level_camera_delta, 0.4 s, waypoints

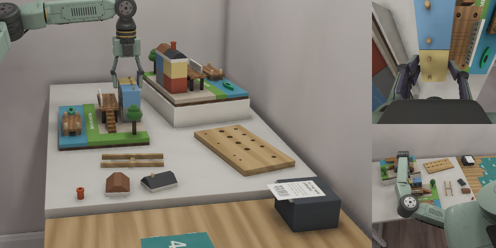R -183 523 1749, 0 100 0, -98 0 -21, 66. Base. Camera 645, 1 36 93, 100 -2 0

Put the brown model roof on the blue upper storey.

R499478498500502500500 B500500500
